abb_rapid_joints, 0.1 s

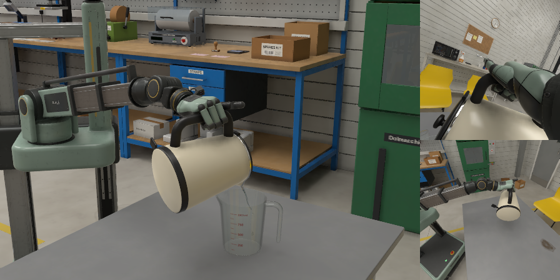R joints -34 102 130 130 -12 -25 27, 766 483 324, 50 44 -74, 76 18 62, 0, tips 65 95 79, 22 35 63, 5 36 55, -12 37 57. Torso joints 485. Camera 1891 243 662, -94 17 -29, 18 98 0
MoveAbsJ [-33.7,102.2,130.0,130.0,-11.9,-25.5,26.6], vmax, fine, tool0;
g_MoveTo 0.0;
Set_thumb [64.5,95.5,78.9];
Set_index [22.0,34.7,63.4];
Set_middle [5.1,36.5,55.2];
Set_ring [-11.6,36.7,56.6];
Set_torso [484.9];

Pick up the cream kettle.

MoveAbsJ [-35.3,103.2,133.3,133.3,-16.7,-28.4,25.9], vmax, fine, tool0;
g_MoveTo 0.6;
Set_thumb [64.3,95.3,79.4];
Set_index [21.7,35.6,61.6];
Set_middle [5.6,40.4,54.4];
Set_ring [-11.7,39.3,53.6];
